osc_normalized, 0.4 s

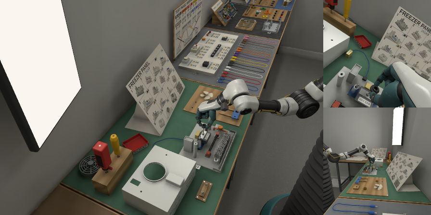R 573 -332 113, 10 10 -99, 70 -71 0, 6, tips 16 34 124, 16 64 125, 6 45 63, -10 42 56, -22 41 51. Base. Camera 994 415 927, -22 -73 -64, -95 32 -3

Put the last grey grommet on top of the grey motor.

[0.002, 0.002, -0.023, 0.000, 0.000, 0.000, 1.00, 0.000, 0.000, 0.000, 0.000, 0.000, 0.000, 0.000, 0.000, 0.000, 0.000, 0.000, 0.000, 0.000, 0.000, 0.000, 0.000, 0.000, 0.000]
